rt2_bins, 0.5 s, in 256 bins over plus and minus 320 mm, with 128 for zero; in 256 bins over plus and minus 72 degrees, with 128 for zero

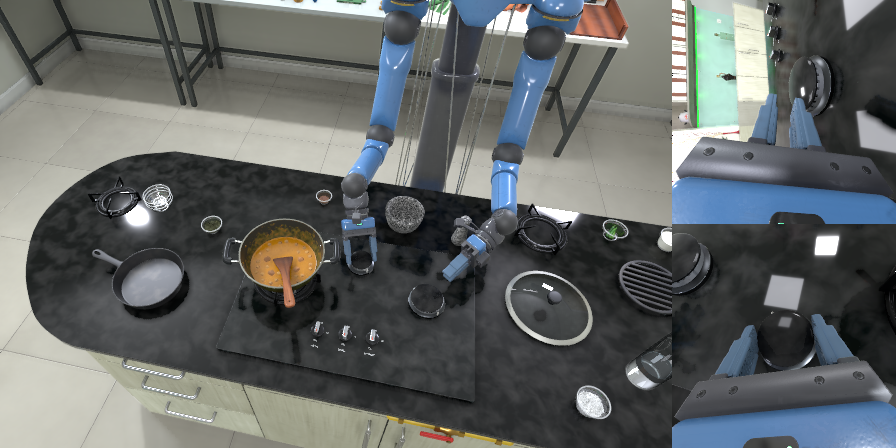R 682 -226 879, 67 24 -70, 34 -94 0, 67. L 721 29 929, 71 -61 -34, -26 22 -94, 20. Base. Camera 1449 -171 1959, -63 -11 -77, -19 98 1

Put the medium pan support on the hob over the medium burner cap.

0 128 128 128 128 128 128 24 128 128 128 128 128 128 200 128 128 128
